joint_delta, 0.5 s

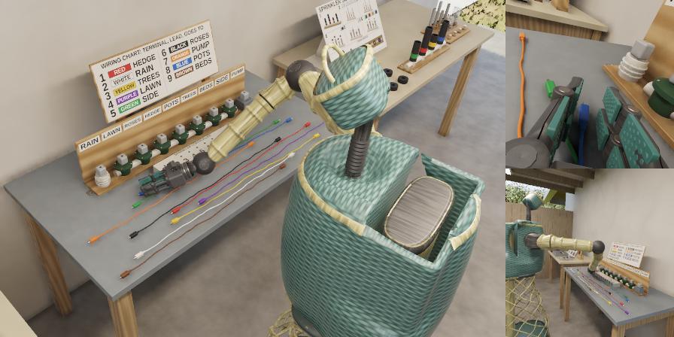R joints 92 38 52 103 121 -23 -32, 817 -13 36, 59 75 -31, 79 -62 0, 28. Torso joints 679. Base. Camera -266 944 1355, 41 -64 -65, -82 -58 5

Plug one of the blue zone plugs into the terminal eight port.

R496499501497495499502472
